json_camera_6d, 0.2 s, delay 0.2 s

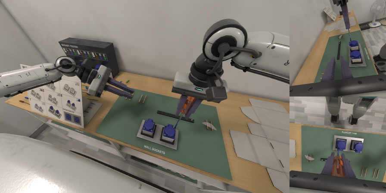R 148 67 377, 0 68 74, -94 -25 23, 25. L -67 -13 461, 83 37 41, -12 84 -52, 20. Base. Camera 546, 0 -68 -74
{"right": {"position": [0.148, 0.067, 0.377], "rotation": [-0.338, 0.692, -0.638, -0.941, -0.251, 0.226], "gripper": 0.025}, "left": {"position": [-0.067, -0.013, 0.461], "rotation": [0.537, -0.385, -0.750, -0.122, 0.844, -0.521], "gripper": 0.020}, "base": [0.000, 0.000, 0.000]}

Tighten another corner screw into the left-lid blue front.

{"right": {"position": [0.147, 0.069, 0.379], "rotation": [0.478, 0.647, -0.594, -0.878, 0.353, -0.322], "gripper": 0.000}, "left": {"position": [-0.067, -0.013, 0.461], "rotation": [0.537, -0.386, -0.750, -0.122, 0.844, -0.522], "gripper": 0.020}, "base": [0.000, 0.000, 0.000]}
